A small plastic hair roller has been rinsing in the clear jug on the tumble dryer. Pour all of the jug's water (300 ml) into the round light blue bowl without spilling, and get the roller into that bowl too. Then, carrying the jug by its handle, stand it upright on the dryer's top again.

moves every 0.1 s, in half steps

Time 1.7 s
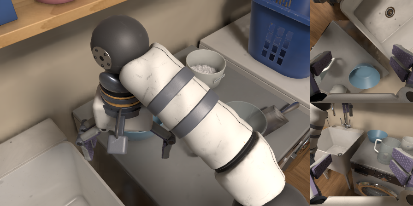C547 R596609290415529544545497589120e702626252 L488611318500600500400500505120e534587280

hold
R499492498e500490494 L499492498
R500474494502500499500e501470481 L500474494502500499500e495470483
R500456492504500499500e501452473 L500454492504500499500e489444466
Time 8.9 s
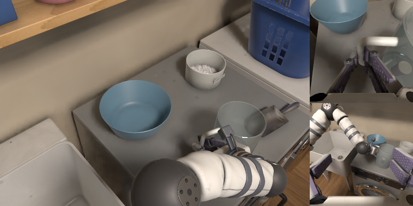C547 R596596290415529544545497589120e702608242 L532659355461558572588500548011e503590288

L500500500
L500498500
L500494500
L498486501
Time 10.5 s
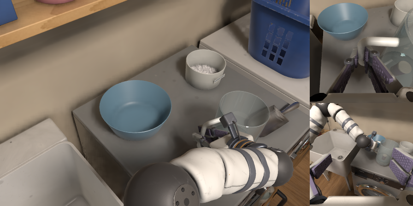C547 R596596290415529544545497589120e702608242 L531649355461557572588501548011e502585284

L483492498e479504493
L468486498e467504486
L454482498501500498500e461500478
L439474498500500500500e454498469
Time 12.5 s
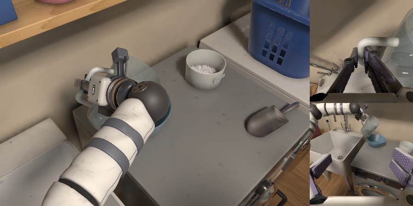C547 R596596290415529544545497589120e702608241 L459613366436542564575554540011e471595266

L444496532491502527500
L449506535491504529500e509512525
L452512536491504529500e512512528
L460520534493502527500e515508525
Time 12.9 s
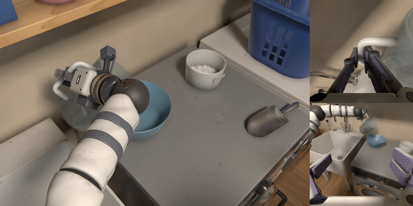C547 R596596290415529544545497589120e702608242 L447615373428532561560572534011e473597272

L469522531494502524500e516510529
L476524527493502521500e513514525
L484526523494502514500
L492514515496502509500
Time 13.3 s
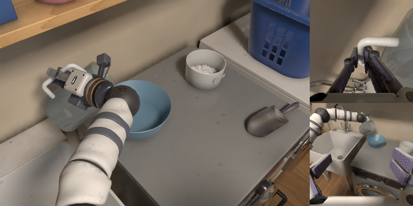C547 R596596290415529544545497589120e702608242 L440620379424522560548582530011e476600277

L498506507500502506500
L501502504
hold
hold
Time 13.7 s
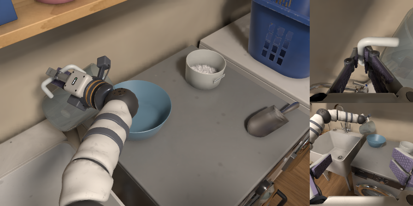C547 R596596290415529544545497589120e702608242 L439621380423520561546584529011e477600278

L502498499500500500500
hold
hold
L502498499500500500500
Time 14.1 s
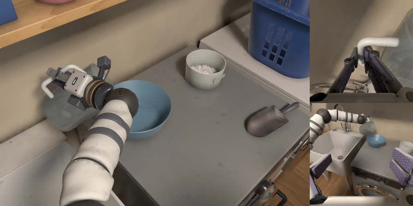C547 R596596290415529544545497589120e702608242 L440621380423520561545584529011e477600279

hold
hold
L506496500499500504500
L511492503498500509500
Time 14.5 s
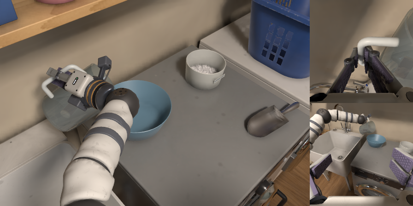C547 R596596290415529544545497589120e702608242 L440621380423519561544585529011e477600279

L516490506497500511500
L520488505495502512500
L520490505495502512500
L518490505497500511500
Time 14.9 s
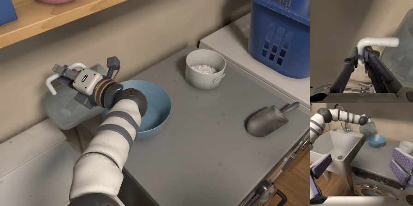C547 R596596290415529544545497589120e702608242 L444619382422514561536590525011e480599281

L514492505496500509500
L514492505498500509500
L513494503498500509500
L513496503498500509500
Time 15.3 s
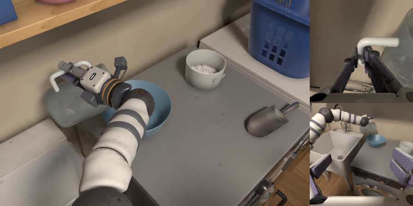C547 R596596290415529544545497589120e702608242 L447618383421510560530593524011e483598282

L513496503498500507500
L511494503498500507500e516490506
L511494501498500507500
L511494503498500509500
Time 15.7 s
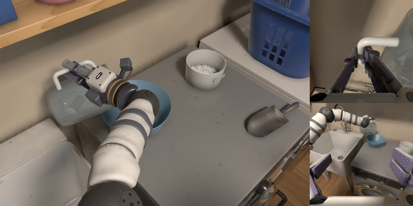C547 R596596290415529544545497589120e702608242 L449618383420506560524595522011e485597284

L511498503498500509500
L511498503498500507500
L513494503498500507500
L513494503498500509500e517494508
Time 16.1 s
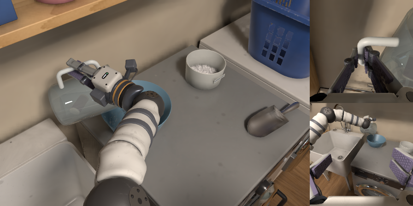C547 R596596290415529544545497589120e702608242 L452617384420503560519596520011e488597285

L513496503498500509500e518492505
L513496503498500507500e519492507
L511496503496500507500
L511502503496500507500
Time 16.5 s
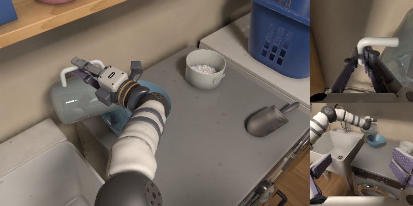C547 R596596290415529544545497589120e702608242 L454618385420500560513598518011e492596287

L513492503500500508500
L513496503498500509500
L514498505496500509500
L512498505498500507500
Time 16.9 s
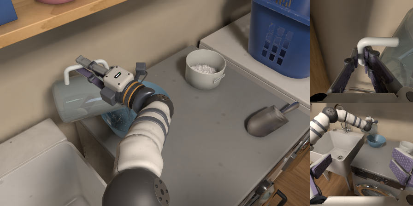C547 R596596290415529544545497589120e702608242 L457617386420495560506598516011e494596288

L513498503498500507500e521494507
L513498503498500509500e522494506
L513498503498500509500e519498507
L514502505496500507500
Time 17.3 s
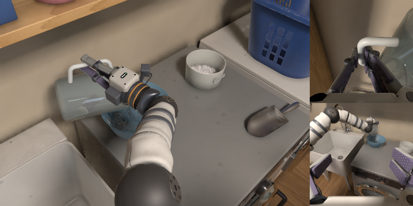C547 R596596290415529544545497589120e702608242 L460617387421491560501599515011e498596290

L516498504496500509500
L518500503497500511500
L520500505497500513500
L523500508495500514500
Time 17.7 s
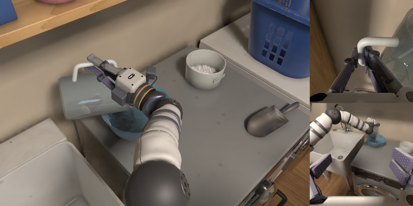C547 R596596290415529544545497589120e702608242 L464617388422487561493599512011e501596292

L525500508494500516500e535502513
L531502508493500521500
L538504510492500525500
L543506513493500527500
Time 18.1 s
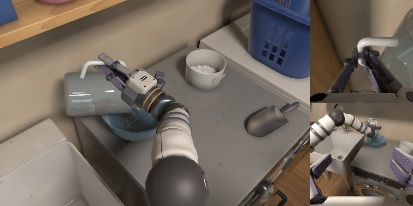C547 R596596290415529544545497589120e702608242 L470618390424478561477597507010e509598295

L545510514491500527500e551520519
L545510514491502529500
L543508513493500527500
L536508511494500522500e539522512
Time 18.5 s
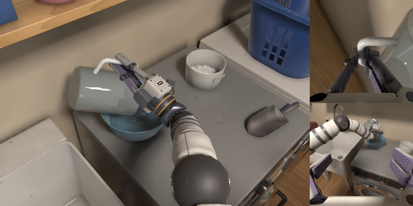C547 R596596290415529544545497589120e702608242 L480620393430466563458591502010e518603299

L525506508494500516500e531514508
L518504503496500509500
L507502502499500504500
hold
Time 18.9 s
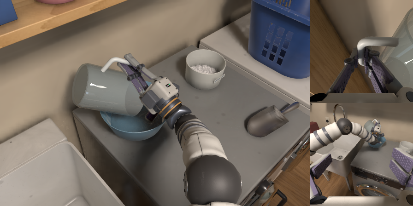C547 R596596290415529544545497589120e702608242 L484621394433462564451587500010e523606300

L500500500
hold
hold
hold
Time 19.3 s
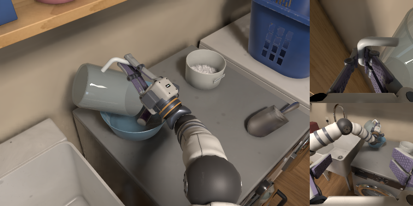C547 R596596290415529544545497589120e702608242 L484621394433462564451587500010e522606300

hold
hold
hold
hold
